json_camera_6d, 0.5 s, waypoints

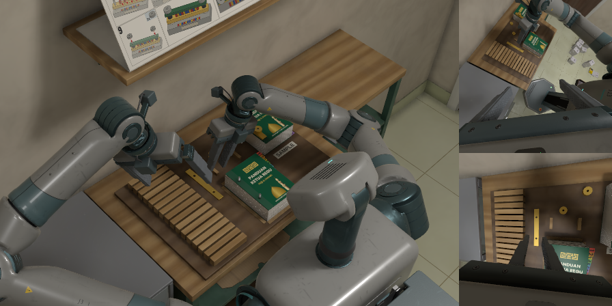R -35 29 1861, -31 69 66, 76 -23 60, 34. L -111 52 1422, 32 42 85, 94 -6 -33, 128. Base. Camera 1512, 5 -67 -74
{"right": {"position": [-0.035, 0.029, 1.861], "rotation": [-0.568, -0.684, 0.457, 0.764, -0.233, 0.601], "gripper": 0.034}, "left": {"position": [-0.111, 0.052, 1.422], "rotation": [0.090, -0.908, 0.410, 0.942, -0.056, -0.331], "gripper": 0.128}, "base": [0.000, 0.000, 0.000]}

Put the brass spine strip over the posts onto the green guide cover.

{"right": {"position": [-0.074, 0.064, 1.903], "rotation": [-0.703, -0.549, 0.452, 0.709, -0.501, 0.496], "gripper": 0.034}, "left": {"position": [-0.111, 0.053, 1.421], "rotation": [0.090, -0.908, 0.410, 0.941, -0.057, -0.332], "gripper": 0.128}, "base": [0.000, 0.000, 0.000]}
